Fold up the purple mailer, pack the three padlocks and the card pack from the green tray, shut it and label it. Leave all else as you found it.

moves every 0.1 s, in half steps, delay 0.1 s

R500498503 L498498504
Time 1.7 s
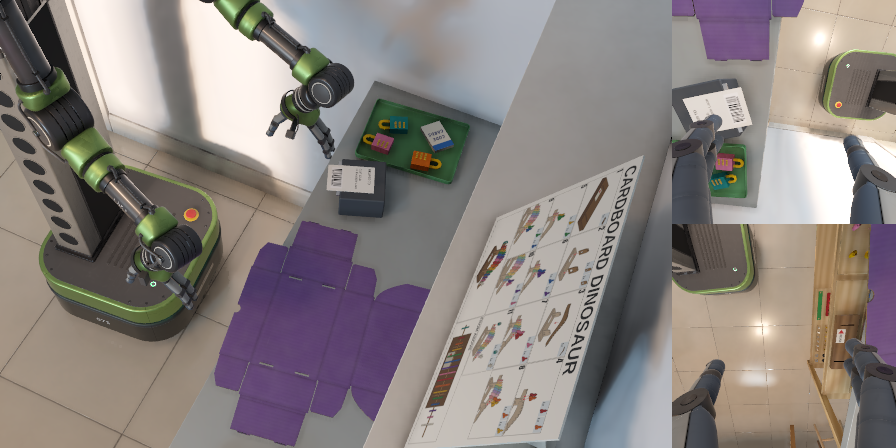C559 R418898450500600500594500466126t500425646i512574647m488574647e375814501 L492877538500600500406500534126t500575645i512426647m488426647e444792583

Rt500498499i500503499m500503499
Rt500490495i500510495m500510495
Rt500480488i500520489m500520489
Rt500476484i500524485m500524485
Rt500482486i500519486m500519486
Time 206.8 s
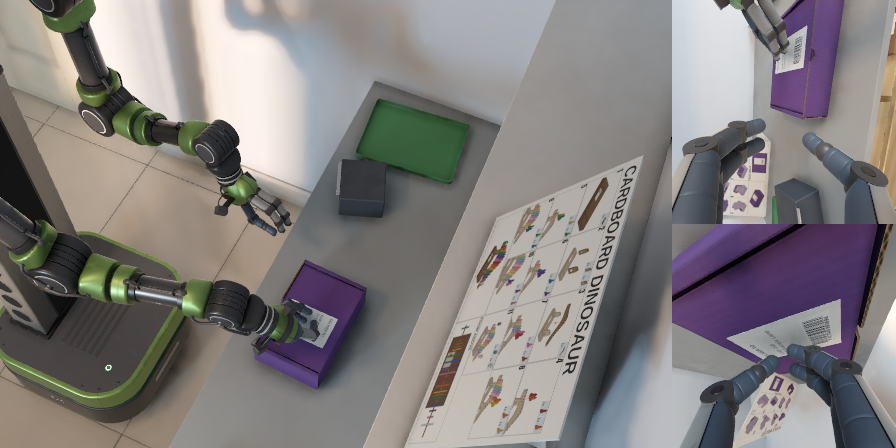C559 R496898434548576543431503572008t500487645i512512647m488513647e373857443 L481881487569550448455586524040t500529645i512472646m488472647e379867552

R490496503t500487500i500513500m500512500 L513482570498504501500
R493470493t500485500i500515500m500515500 L506492533
R478452469
R458446449
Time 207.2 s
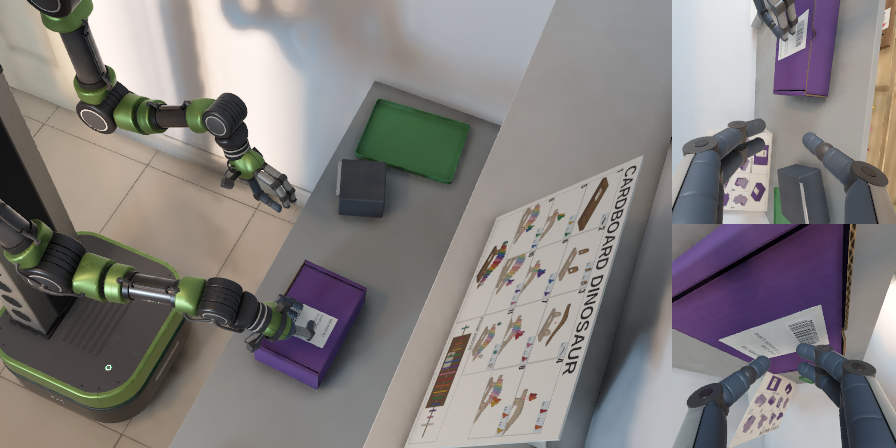C559 R495896434548576544430503572033t500474645i512524647m488524647e372857443 L483879496568550446455586524040t500529645i512472646m488472647e378867553

R443446430
R438448427
R438450424
R438450424
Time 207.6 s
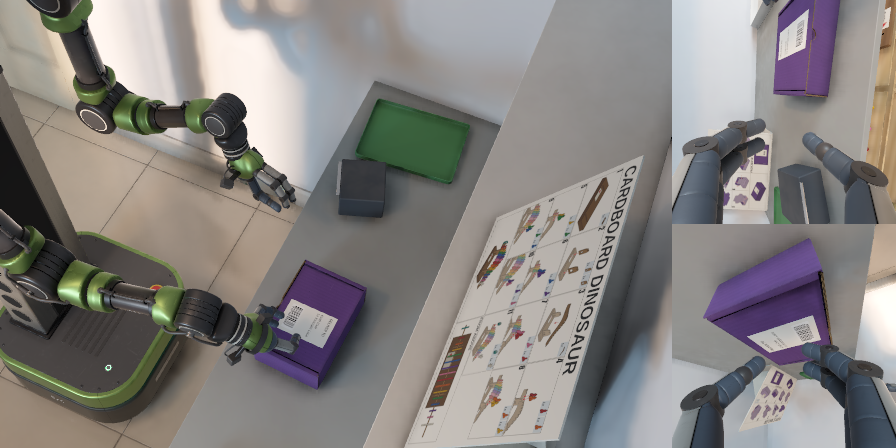C559 R484885420548576543431503572040t500471645i512527647m488528647e366860439 L482879496568550446455586524040t500529645i512472646m488472647e378867553

R438452424
R438450424
R436450425
R440452430
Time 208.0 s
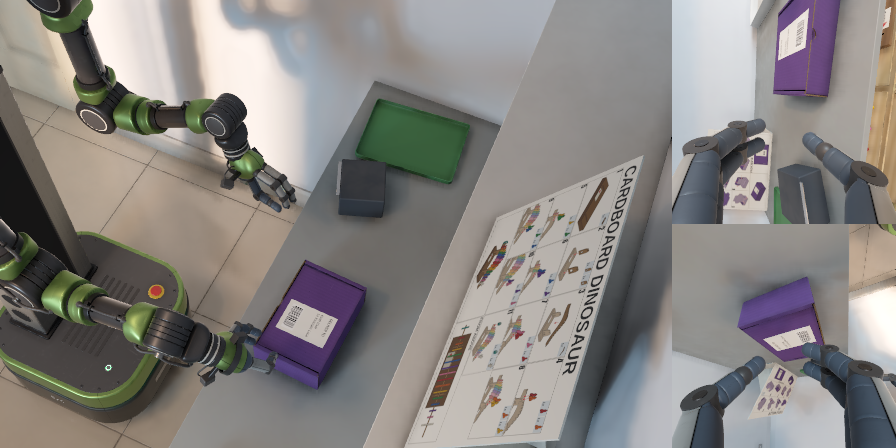C559 R474877408548576544431503572040t500471645i512528647m488528647e362860436 L482879496568550446455586524040t500529645i512472646m488472647e378867553

R459468453
R481484477
hold
hold
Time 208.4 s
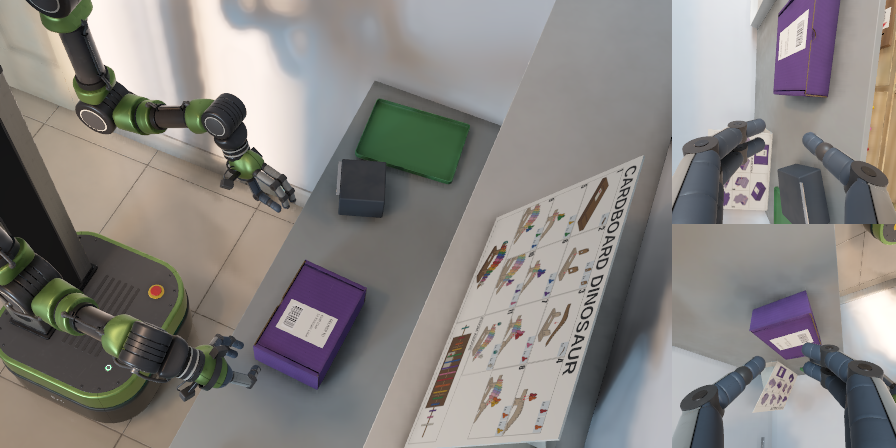C559 R468872400548576544430503572040t500471645i512528647m488528647e361860433 L482879496568550447455586524040t500529645i512472646m488472647e378867553

hold
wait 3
R498496501
hold
hold
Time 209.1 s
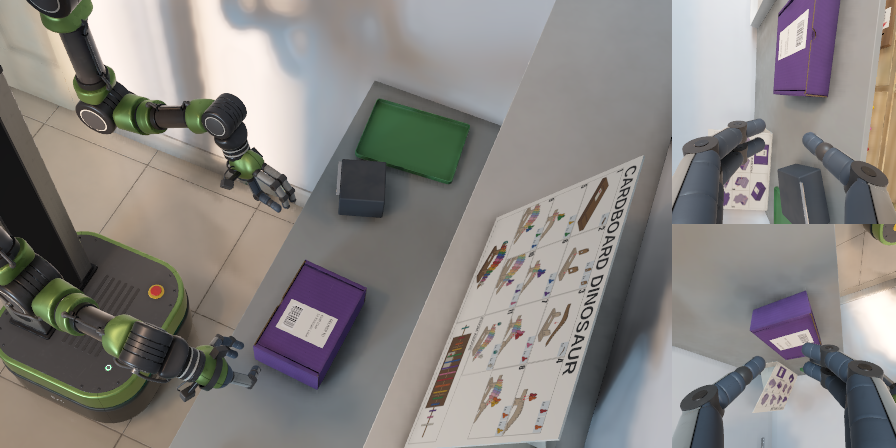C559 R468872400548576544430503572040t500471645i512528647m488528647e361860433 L482879496568550447455586524040t500529645i512472646m488472647e378867553

hold
hold
hold
hold
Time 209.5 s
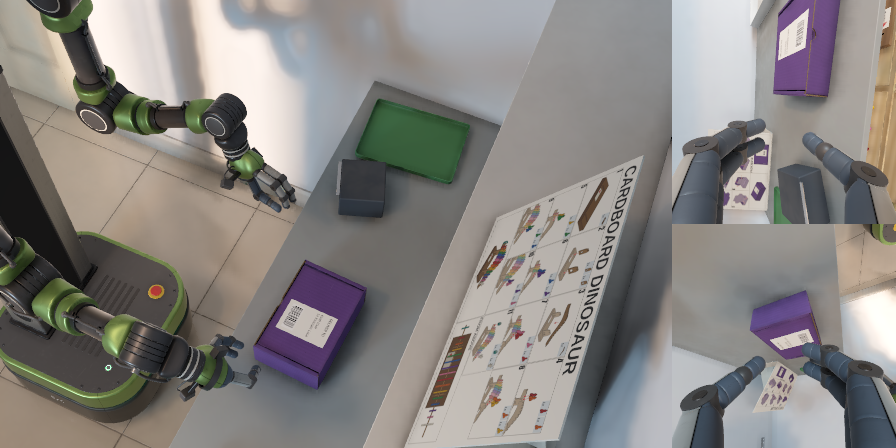C559 R468872400548576544430503572040t500471645i512528647m488528647e361860433 L482879496568550447455586524040t500529645i512472646m488472647e378867553

hold
hold
hold
hold
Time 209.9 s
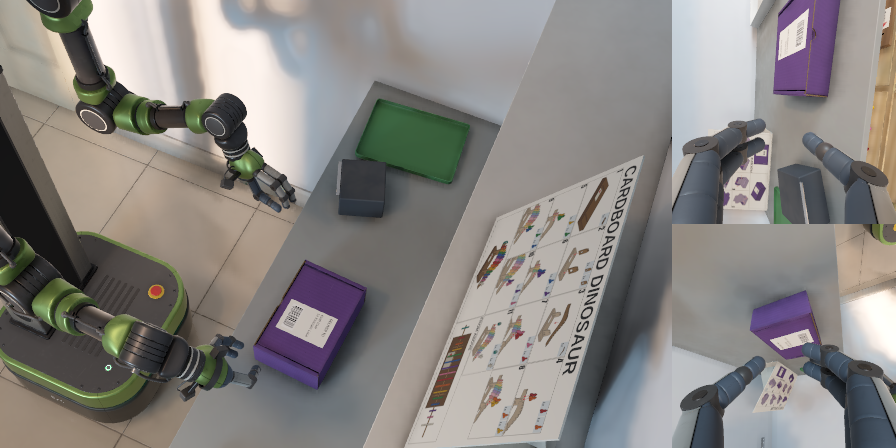C559 R468872400548576544430503572040t500471645i512528647m488528647e361860433 L482879496568550447455586524040t500529645i512472646m488472647e378867553

done
